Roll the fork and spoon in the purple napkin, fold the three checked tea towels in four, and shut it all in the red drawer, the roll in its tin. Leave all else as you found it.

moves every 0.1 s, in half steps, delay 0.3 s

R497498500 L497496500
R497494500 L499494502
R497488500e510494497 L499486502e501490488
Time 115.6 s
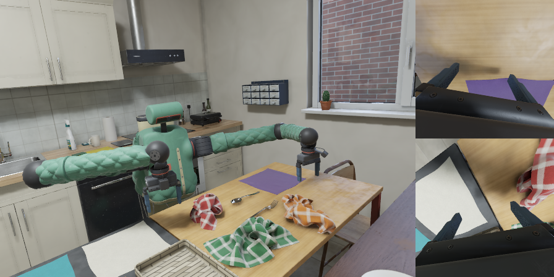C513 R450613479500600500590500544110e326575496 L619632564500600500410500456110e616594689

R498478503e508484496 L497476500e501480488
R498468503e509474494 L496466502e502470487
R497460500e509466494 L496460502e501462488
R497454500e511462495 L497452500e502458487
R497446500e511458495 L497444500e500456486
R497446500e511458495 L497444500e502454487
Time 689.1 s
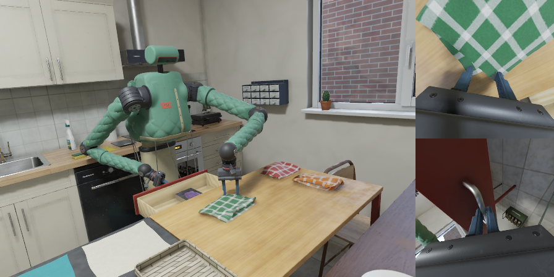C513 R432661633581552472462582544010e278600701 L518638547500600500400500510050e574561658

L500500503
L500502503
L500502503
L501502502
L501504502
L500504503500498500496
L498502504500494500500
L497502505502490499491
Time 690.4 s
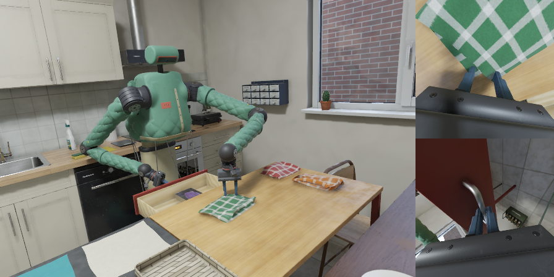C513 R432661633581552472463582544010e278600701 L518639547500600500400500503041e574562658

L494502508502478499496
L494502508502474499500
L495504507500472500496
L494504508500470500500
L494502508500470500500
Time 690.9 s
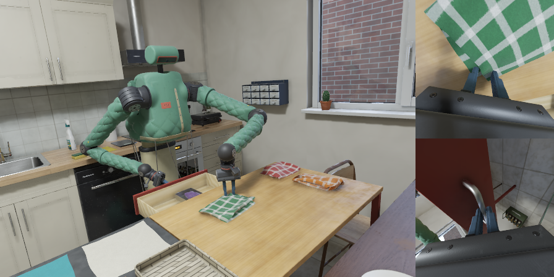C513 R432661633581552472463582544010e278600701 L516639548500600500401500485029e573564659

L497502505500480500500
L500504506
hold
hold
L500496503
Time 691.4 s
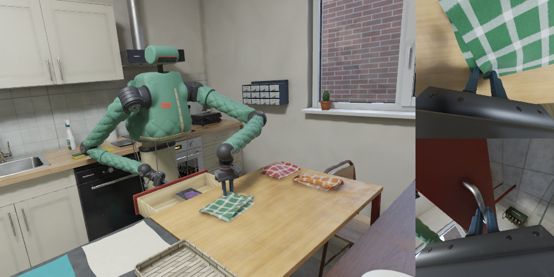C513 R432661633581552472463582544010e278600701 L515639549500600500407500462025e573567660

hold
L498492504
L498486504
L500480503
L500478500502498499511
L499472487502488499500
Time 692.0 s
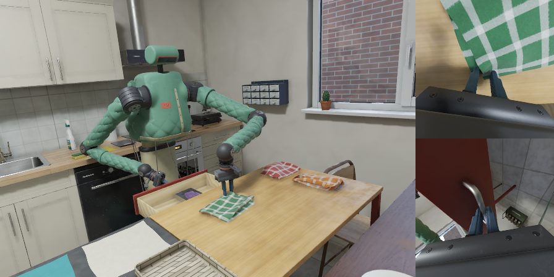C513 R432661633581552472462582544010e278600701 L515638549500600500408500462025e573567660

L499468472500480500521
L501466462500476500500
L501468462500476500511
L498466462498476501500
L501466462500474500511
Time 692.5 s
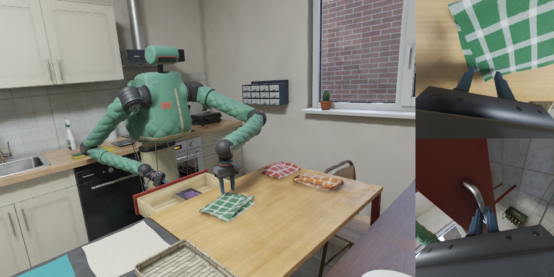C513 R432661633581552472462582544010e278600701 L514632546501600501411501455047e572564657

L501466462500474500500e477480464
L501470465499476498507e477484467
L501472467499480498500e476488470
L500476476500484500504
L500478482498488501500
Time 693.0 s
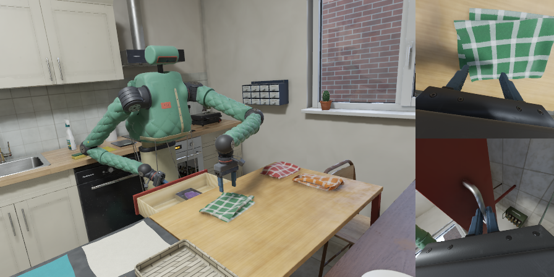C513 R432661633581552472462582544010e278600701 L515624535500600501424501435069e566561649

L499486487497490500500
hold
hold
L501496504
hold
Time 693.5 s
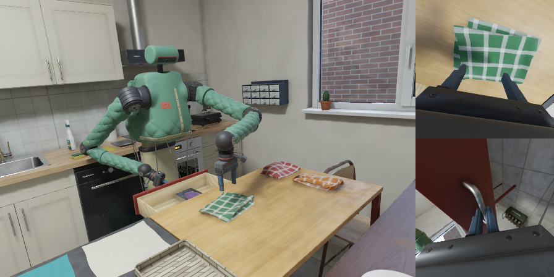C513 R432661633581552472462582544010e278600701 L515619528500600501434501425080e563559644

L500498503
L500504500500498500500
L500512500500496500500
L500518500500494500500
L502522499500492500500
L500528497500490500500
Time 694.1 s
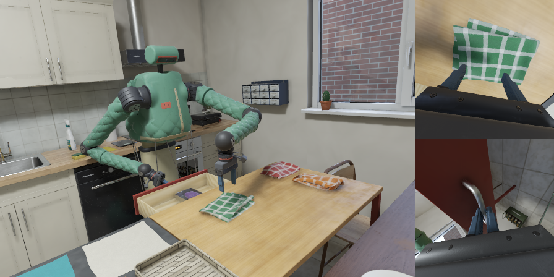C513 R432661633581552472462582544010e278600702 L514620527500600500435501424080e562559644

L500536497498488501500
L500540497498488501500
L500538497500490500500
L499526498499494498500e486508491
L498516501
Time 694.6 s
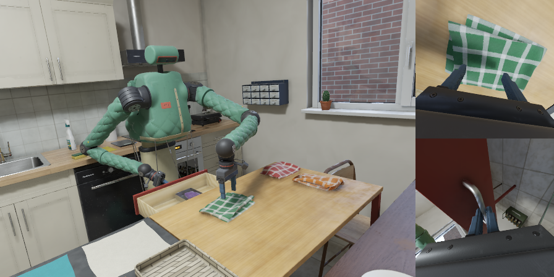C513 R432661633581552472462582544010e278600702 L515629526500600500443500418080e560563644

L500508503
L501510504
L501508504
L500506503
L500504503
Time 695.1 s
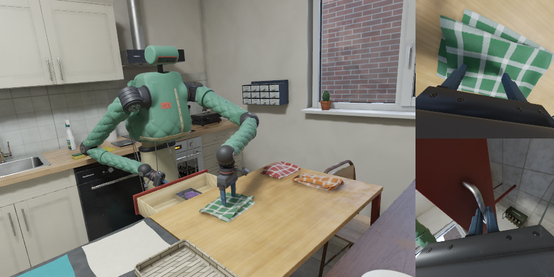C513 R432661633581552472462582544010e278600702 L514635525500600500446500416080e558566643

L500502503
hold
hold
hold
L500498503
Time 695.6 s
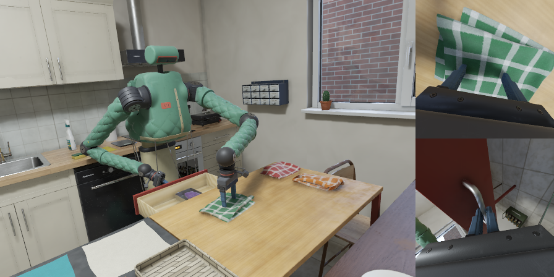C513 R432661633581552472462582544010e278600702 L515637525500600500446500416080e557567643

L500500503
L500502503
L500502503
L500502503
hold
L498502501500502500500
L496502498500510500500
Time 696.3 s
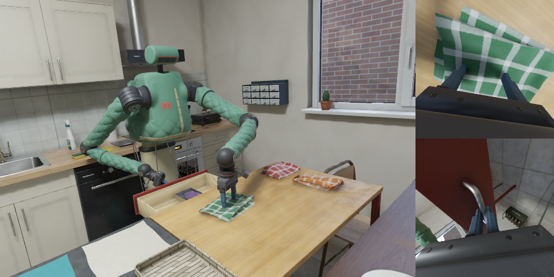C513 R432661633581552472462582544010e278600702 L514638525500600500446500416080e557568643

L493502498500516500500
L490502498498518501500
L487502498498522501500
L486502496500524500500
L483500496500524500500
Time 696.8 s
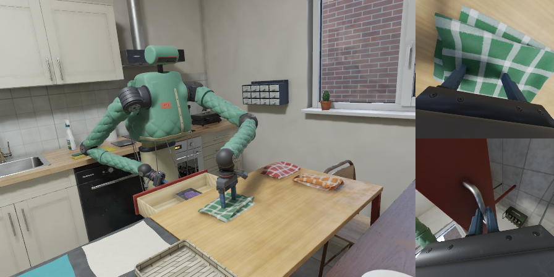C513 R432661633581552472463582543010e278600701 L514638525501600500440501420080e556568643

L482500497498526501500
L482502497498528501500
L482500497500530500500
L480500499500532500500
L479502500498532501500
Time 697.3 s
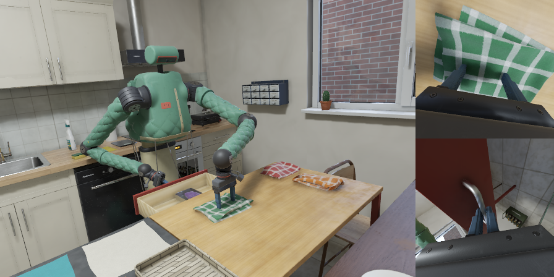C513 R432661633581552472463582543010e278600702 L510638523500600500425500434080e554567641

L477502501498532501500
L476500500500534500500
L475500498500536500500
L473502500501536502500
L474500501500536503500
